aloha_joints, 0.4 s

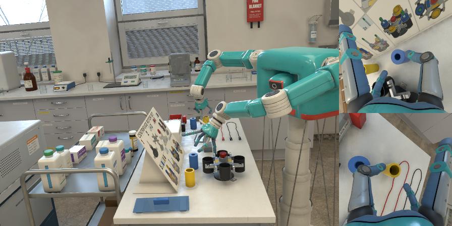R joints 55 84 -83 110 75 -96 -98, 283 -534 113, -40 -47 -79, -76 64 0, 58, tips 0 -36 123, 96 0 109, 0 35 123, -95 0 110. L joints 74 15 -84 79 -146 66 -7, 556 -27 107, 64 -11 -76, -18 -98 0, 58, tips 0 36 123, 96 0 109, 0 -36 124, -96 0 108. Torso joints 560. Base. Camera 1091 1239 679, -30 -91 -28, -94 33 -8
[1.285, 0.263, -1.473, 1.373, -2.554, 1.147, -0.117, 0.46, 0.000, 0.036, 0.123, 0.096, 0.000, 0.109, 0.000, -0.036, 0.124, -0.096, 0.000, 0.108, 0.951, 1.462, -1.455, 1.912, 1.308, -1.678, -1.715, 0.46, 0.000, -0.036, 0.123, 0.096, 0.000, 0.109, 0.000, 0.035, 0.123, -0.095, 0.000, 0.110, 0.560, 0.000, 0.000, 0.000]

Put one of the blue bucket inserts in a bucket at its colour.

[1.285, 0.262, -1.473, 1.373, -2.554, 1.148, -0.117, 0.46, 0.000, 0.035, 0.123, 0.095, 0.000, 0.109, 0.000, -0.036, 0.123, -0.096, 0.000, 0.108, 0.945, 1.459, -1.458, 1.907, 1.303, -1.670, -1.716, 0.45, 0.000, -0.036, 0.123, 0.096, 0.000, 0.109, 0.000, 0.035, 0.123, -0.097, 0.000, 0.108, 0.560, 0.000, 0.000, 0.000]
